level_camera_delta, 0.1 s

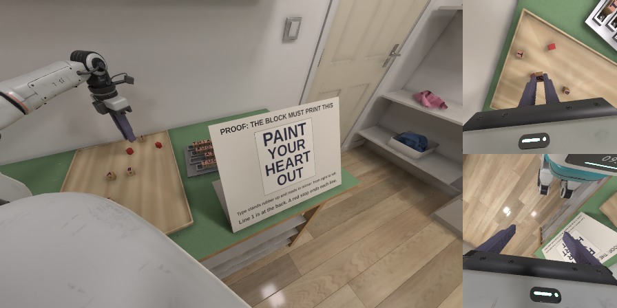R 273 87 62, 0 100 0, -83 0 56, 128. L -401 372 504, -1 100 2, 86 2 -50, 19. Base. Head 34 43. Camera 464, 0 68 74, 100 0 0

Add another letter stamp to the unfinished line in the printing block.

R500500500 L562500488499518499481 B500500500 E499500
